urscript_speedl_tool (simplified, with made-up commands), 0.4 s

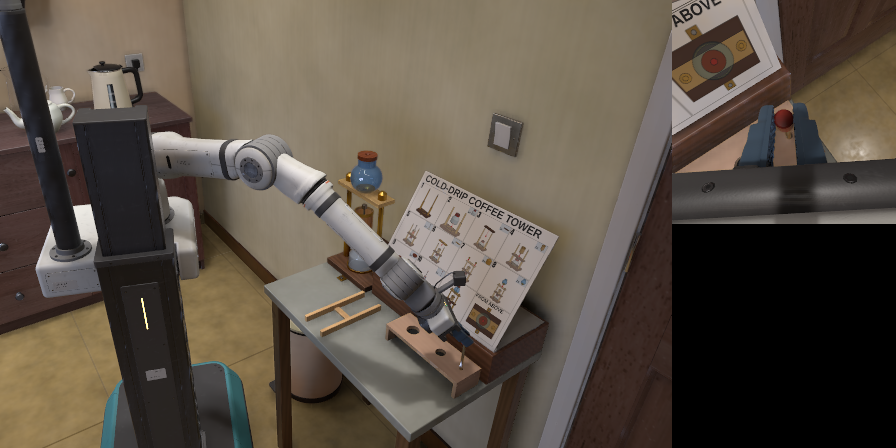R 304 787 900, 69 72 5, 10 -2 -100, 15. Base. Camera 929, 1 49 87, 100 -3 0

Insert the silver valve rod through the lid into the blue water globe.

speedl(in_tool([0.087, -0.006, -0.095, 0.00, 0.00, 0.00]), a=5)
rq_move(233)
set_base([0.000, 0.000, 0.000])
